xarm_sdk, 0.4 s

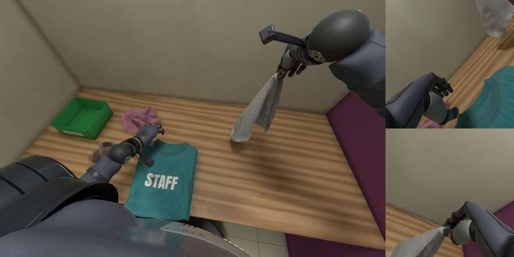R 596 -89 472, 26 0 -97, 97 -1 26, 0, tips 16 38 125, 21 53 126, 5 51 126, -12 46 122, -28 49 109. L 425 311 133, 42 0 -91, -90 16 -41, 35, tips 15 -22 124, 21 -72 126, 4 -72 125, -12 -72 122, -27 -75 109. Base. Head 20 54. Camera 118 25 749, 55 20 -81, 34 -94 0
right.set_servo_cartesian([596.5, -88.7, 472.0, 165.2, -0.1, 89.2])
right.set_gripper_position(0)
right.move_thumb(15.9, 38.3, 124.6)
right.move_index(21.2, 53.3, 126.4)
right.move_middle(4.7, 51.0, 126.1)
right.move_ring(-12.3, 46.5, 122.0)
right.move_little(-27.6, 48.6, 109.2)
left.set_servo_cartesian([425.1, 311.2, 133.1, -155.4, 3.9, -98.3])
left.set_gripper_position(311)
left.move_thumb(14.9, -21.8, 124.2)
left.move_index(20.9, -72.2, 125.6)
left.move_middle(3.8, -71.6, 125.0)
left.move_ring(-12.4, -72.2, 121.7)
left.move_little(-27.5, -74.8, 108.8)
base.move(0.0, 0.0, 0.0)
head.move(20.2, 54.5)

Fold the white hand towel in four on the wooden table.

right.set_servo_cartesian([596.4, -88.7, 472.2, 165.2, -0.1, 89.1])
right.move_thumb(21.0, 79.0, 101.5)
right.move_index(18.9, 27.9, 114.0)
right.move_middle(4.9, 38.9, 119.5)
right.move_little(-28.0, 49.1, 109.1)
left.set_servo_cartesian([424.8, 311.5, 133.0, -155.4, 3.9, -98.3])
left.move_thumb(14.7, -21.9, 124.2)
left.move_index(21.3, -72.5, 124.8)
left.move_middle(3.9, -71.5, 125.0)
left.move_ring(-12.4, -71.9, 121.7)
left.move_little(-27.4, -74.8, 108.7)
base.move(0.0, 0.0, -3.7)
